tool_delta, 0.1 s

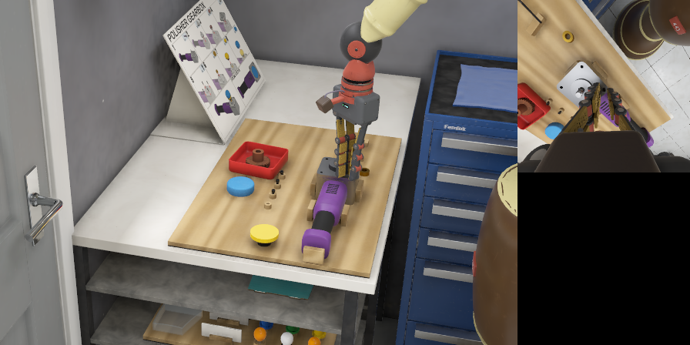R 212 847 1588, 0 100 0, 59 0 -81, 15. Base. Camera 943, 1 48 88, 100 -2 0

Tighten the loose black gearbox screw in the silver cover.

R501504500500500441500 B500500500
